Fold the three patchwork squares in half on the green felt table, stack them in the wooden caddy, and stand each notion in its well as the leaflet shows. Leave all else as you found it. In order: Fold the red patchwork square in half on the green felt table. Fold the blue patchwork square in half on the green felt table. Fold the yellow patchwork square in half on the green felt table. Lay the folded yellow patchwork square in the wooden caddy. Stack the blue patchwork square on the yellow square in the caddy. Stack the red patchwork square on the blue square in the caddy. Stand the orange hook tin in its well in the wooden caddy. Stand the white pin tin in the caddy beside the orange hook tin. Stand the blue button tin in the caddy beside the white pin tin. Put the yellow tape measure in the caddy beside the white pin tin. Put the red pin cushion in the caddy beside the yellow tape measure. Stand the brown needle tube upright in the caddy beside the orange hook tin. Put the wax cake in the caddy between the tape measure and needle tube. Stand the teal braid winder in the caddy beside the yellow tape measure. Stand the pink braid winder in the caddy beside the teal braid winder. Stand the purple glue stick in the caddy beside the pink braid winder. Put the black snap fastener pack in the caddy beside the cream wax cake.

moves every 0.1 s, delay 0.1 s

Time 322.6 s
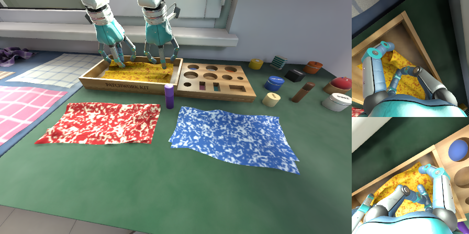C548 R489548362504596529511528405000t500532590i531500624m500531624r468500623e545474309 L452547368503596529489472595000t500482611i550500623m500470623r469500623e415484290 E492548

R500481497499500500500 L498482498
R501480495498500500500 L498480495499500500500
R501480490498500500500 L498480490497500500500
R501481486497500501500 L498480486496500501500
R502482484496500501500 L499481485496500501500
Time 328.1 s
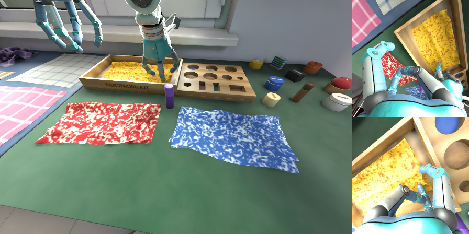C548 R489552347503594534511533406000t500532590i531500624m500530624r468500623e551473311 L445525335500600507489493599000t500481611i550500623m500470623r469500623e391472282 E492548

R500500496
Rm500501500
hold
hold
R500494499
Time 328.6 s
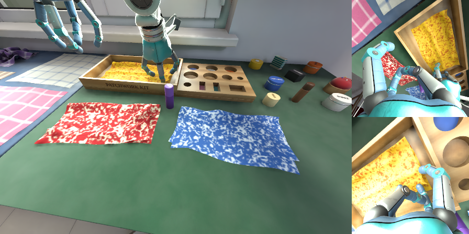C548 R489553346503594534511533406000t500532590i531500624m500528623r468500623e551473311 L445525335500600507489493599000t500481611i550500623m500470623r469500623e391472282 E492548

R500490499
R499485499
R498482497
R499480497498500500500
R500478497496500500500
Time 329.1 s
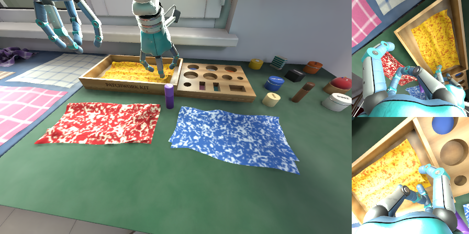C548 R489547345503594534511533406000t500532590i531500624m500529623r468500623e552470311 L445525335500600507489493599000t500481611i550500623m500470623r469500623e391472282 E492548

R501478495495500500500
R501478492494500500500
R501478491493500501500
R502479490492500501500
R502481489492500501500
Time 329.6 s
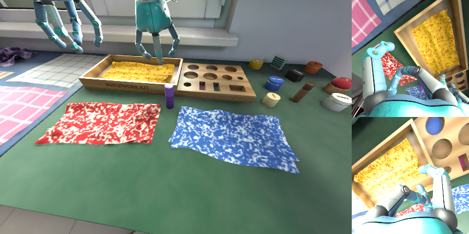C548 R489536343503597524511524404000t500532590i531500624m500529623r468500623e555464312 L445525335501600507489493599000t500481611i550500623m500470623r469500623e391472282 E492548

R502483489493500501500
R502486491494500500500
R502490492494500500500
R501494495
hold
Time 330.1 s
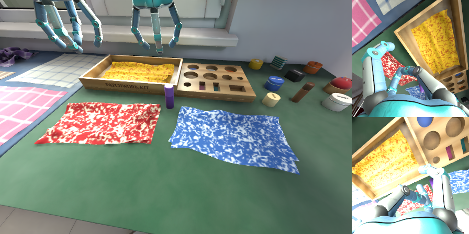C548 R490528337502599512511511401000t500532590i531500624m500529623r468500623e557460312 L445525335500600507489493599000t500481611i550500623m500470623r469500623e391472282 E492548

hold
hold
R503498497t500480520i552500494m500492500r448500494 L504498497t500520510i541500490m500509500r447500494
R506497494500501500500t500455532i564500485r437500486 L507497494t500539513i544500487r436500486
R509496491t500454528 L510497492500499500500t500535510i538500485
